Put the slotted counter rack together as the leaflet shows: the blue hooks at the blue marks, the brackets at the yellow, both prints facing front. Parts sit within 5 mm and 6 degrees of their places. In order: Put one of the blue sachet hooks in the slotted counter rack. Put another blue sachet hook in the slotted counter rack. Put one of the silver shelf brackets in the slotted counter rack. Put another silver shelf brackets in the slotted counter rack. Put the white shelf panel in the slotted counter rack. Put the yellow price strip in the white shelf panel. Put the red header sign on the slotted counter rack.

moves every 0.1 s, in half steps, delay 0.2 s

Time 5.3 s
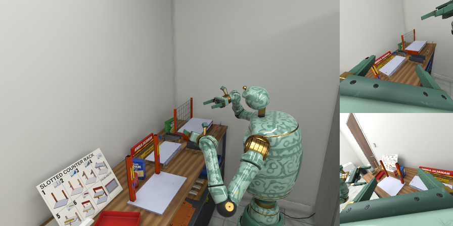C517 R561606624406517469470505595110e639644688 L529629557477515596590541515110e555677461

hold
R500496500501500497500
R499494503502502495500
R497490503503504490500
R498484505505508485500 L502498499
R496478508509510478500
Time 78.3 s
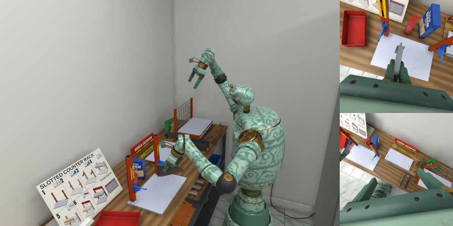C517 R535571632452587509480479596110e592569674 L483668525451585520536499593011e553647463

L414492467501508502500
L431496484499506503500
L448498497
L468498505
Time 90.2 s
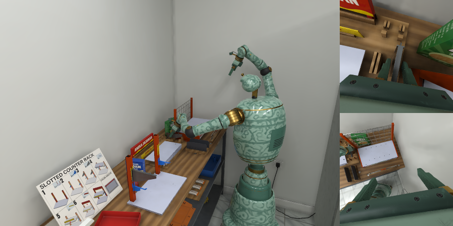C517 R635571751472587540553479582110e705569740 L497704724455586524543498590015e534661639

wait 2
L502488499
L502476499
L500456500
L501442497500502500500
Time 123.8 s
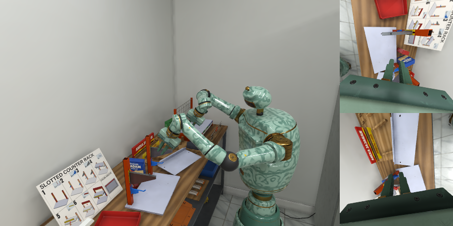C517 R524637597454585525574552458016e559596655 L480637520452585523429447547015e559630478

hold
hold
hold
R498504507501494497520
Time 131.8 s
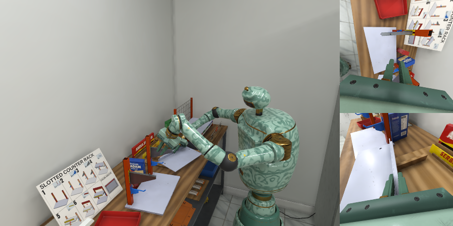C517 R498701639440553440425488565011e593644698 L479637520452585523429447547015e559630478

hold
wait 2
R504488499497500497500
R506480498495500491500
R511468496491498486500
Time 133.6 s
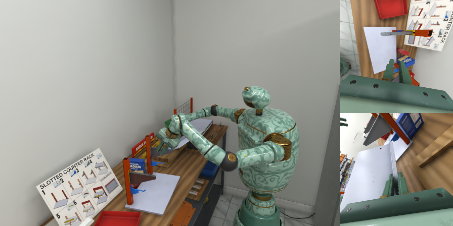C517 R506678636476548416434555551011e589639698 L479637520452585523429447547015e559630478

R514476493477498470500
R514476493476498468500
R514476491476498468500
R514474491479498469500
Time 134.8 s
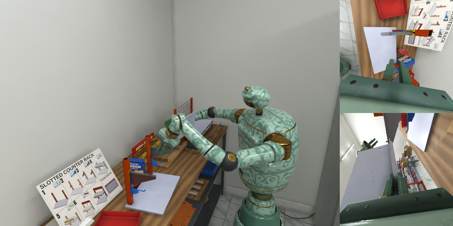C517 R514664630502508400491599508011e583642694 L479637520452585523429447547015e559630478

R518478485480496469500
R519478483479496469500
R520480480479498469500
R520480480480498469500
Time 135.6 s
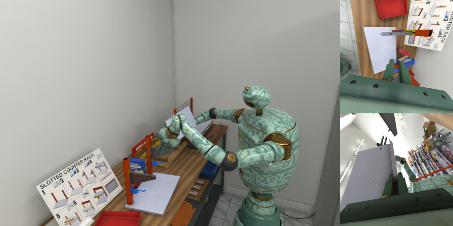C517 R522656623503476403539590479011e586645695 L480637520452585523429447547015e559630478

R521482476480496469500
R520484474483496470500
R518486472483496470500
R519486470482496468500
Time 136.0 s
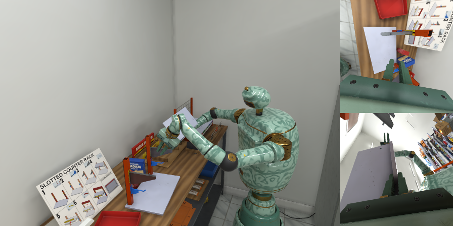C517 R526652618497462407561573469011e588645696 L479637520452585523429447547015e559630478

R518486468482496468500
R518486468483496470500
R518488466485494469500
R517488464485494469500
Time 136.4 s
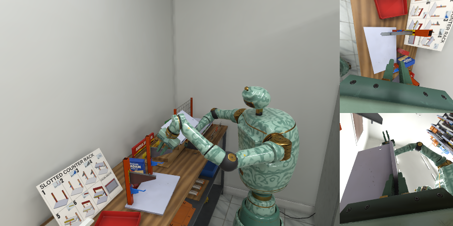C517 R529650611489452413578550463011e590646697 L479637520452585523429447547015e559630478

R516490460483494470500
R513492453483494470500
R510492444486494471500
R500496434489494476500e466518476
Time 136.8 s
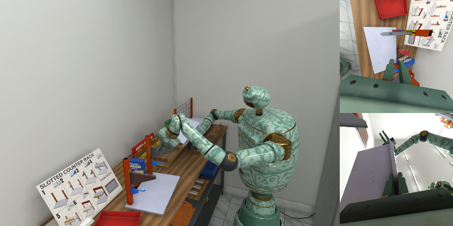C517 R532648603480446419589524462011e590648696 L480637520452585523429447547015e559630478

R492500431492494484500e454522465
R483504429495494491500
R477508430499494496500
R476510432499496498500
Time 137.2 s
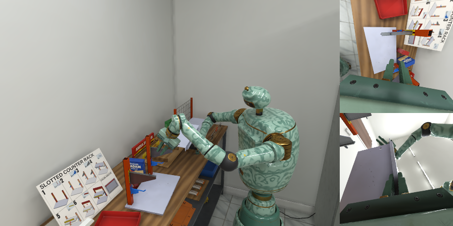C517 R531648589473444422594504465011e583653691 L480637520452585523429447547015e559630478

R477510434500498500500
R479508442500498500500
R483506453501498502500
R489502468499498503500
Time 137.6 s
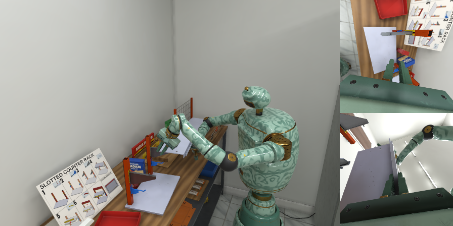C517 R526651574474444422595500468011e573659680 L479637520452585523429447547015e559630478

R493500481
R497498491501500502500
hold
hold
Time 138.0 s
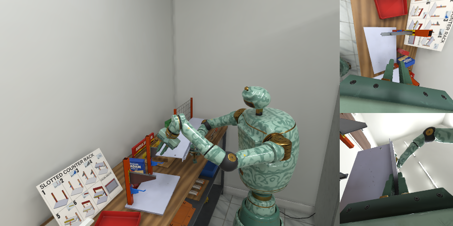C517 R523652568475443422595499470011e569662674 L479637520452585523429447547015e559630478

R503498501501500504500
hold
hold
hold
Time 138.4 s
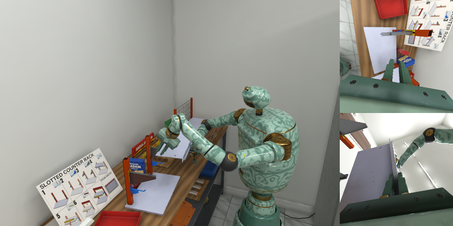C517 R523652568475444421595500470011e568662674 L479637520452585523429447547015e559630478

R499496490
R495498479499500504500e485502482
R489500464e478506468
R482500449499502503500e475512454
R477500440497502503500e471516442
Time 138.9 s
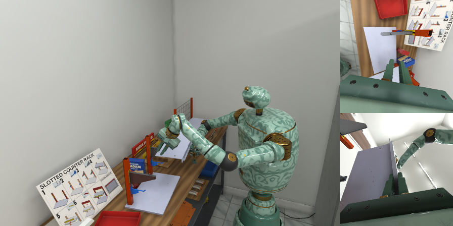C517 R523652566475443421595500470011e567662672 L480637520452585523429447547015e559630478

R477502434
R476502432499500504500
R474500433
R471502436499502503500
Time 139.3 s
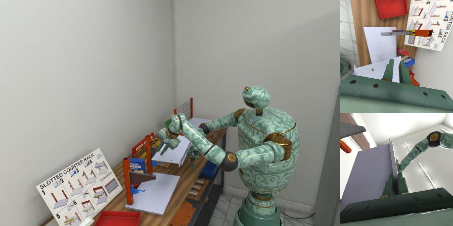C517 R518653554475442422595501469011e561666660 L480637520452585523429447547015e559630478

R466504440499502503500
R452506455
R439506473
R435510489501502502500e484482444
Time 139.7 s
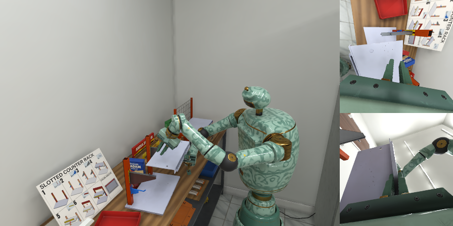C517 R511654540476440423595502469011e556668644 L480637520452585523429447547015e559630478

R434510500e488482447
R445508507e491488457
R461506510e496494470
R475504509e499496479
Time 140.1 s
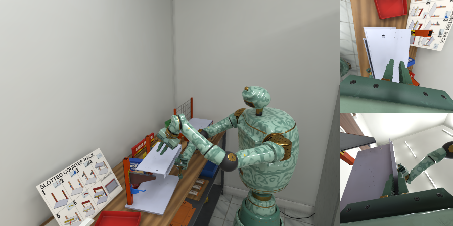C517 R497657536476440423595502469011e553665631 L479637520452585523429447547015e559630478

R485500505e499498485
R492500503e499498490
R496500501
hold
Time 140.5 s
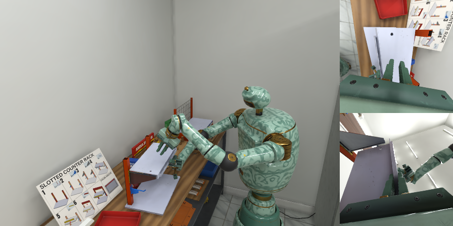C517 R491658537476441423595502469011e553664626 L479637520452585523429447547015e559630478

hold
hold
R503496501
hold
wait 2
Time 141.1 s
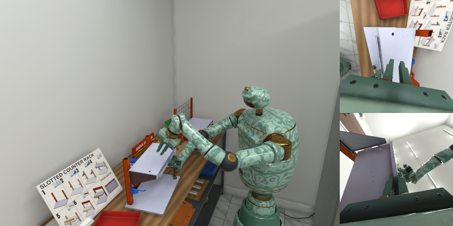C517 R490659538476441423595502469011e552664626 L479637520452585523429447547015e559630478

R502496499
hold
R500498500
R498500501499498503500
R500502500
R500502500
R501502502
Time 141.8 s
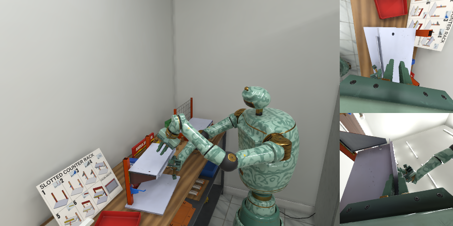C517 R489659538476440423595502469011e553664624 L479637520452585523429447547015e559630478

R503502501
R502504499
R502504499
R504504499
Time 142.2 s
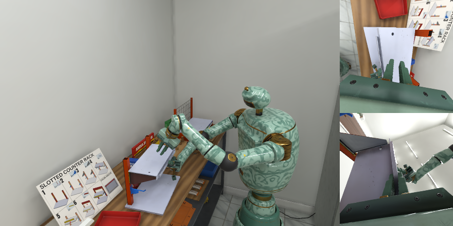C517 R489661538476440423595501469011e553664623 L479637520452585523429447547015e559630478

R503504501
R503504501
R502504499
R502504499
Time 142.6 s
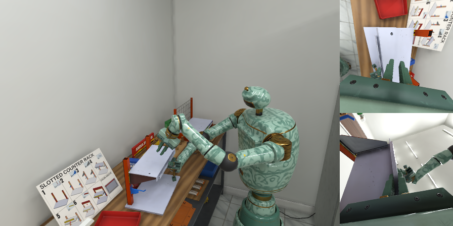C517 R489662538476440423595502469011e553665622 L479637520452585523429447547015e559630478

R504504499
hold
hold
hold
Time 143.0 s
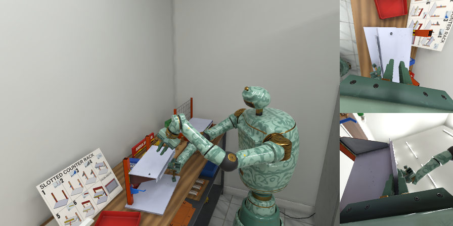C517 R489664538476440423595502469011e554666620 L480637520452585523429447547015e559630478

hold
hold
R502498499
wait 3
R502498499
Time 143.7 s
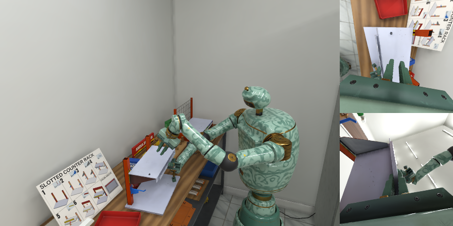C517 R489663538476440423595502469011e554666620 L480637520452585523429447547015e559630478

hold
hold
hold
R503498501500500500525
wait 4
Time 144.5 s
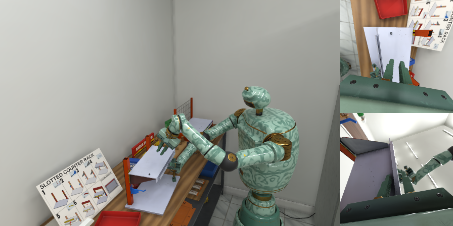C517 R489663538476441423595501469036e554666621 L480637520452585523429447547015e559630478

hold
R502502499
R502510495504500499500
R504520492509500497500
R504528488517500494500
